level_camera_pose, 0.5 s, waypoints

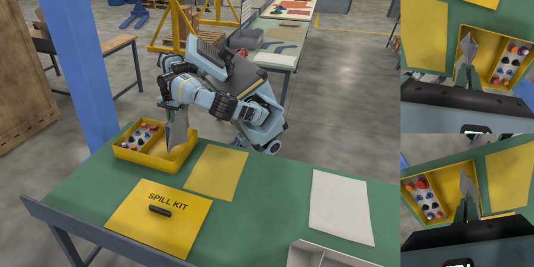R -104 709 1210, 1 100 0, 92 -1 -39, 5. L -153 711 1089, 0 100 0, -92 0 39, 7. Base. Camera 996, -1 59 81, 100 1 0
R474677553501600500592499461005 L462678522500600500408500539007 B500500500

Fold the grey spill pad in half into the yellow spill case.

R473685553501600500592499461004 L460685523500600500408500539005
